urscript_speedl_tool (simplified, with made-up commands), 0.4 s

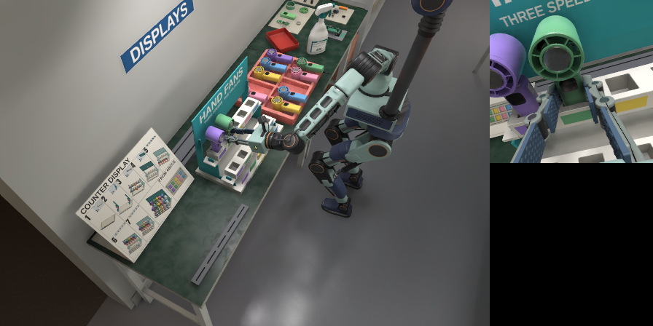R -64 1092 929, -82 34 45, 48 1 88, 34. Base. Camera 1266, 0 81 59, 100 0 0

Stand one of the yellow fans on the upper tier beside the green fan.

speedl(in_tool([0.001, 0.000, 0.001, 0.00, 0.00, 0.00]), a=5)
rq_move(172)
set_base([0.000, 0.000, 0.000])
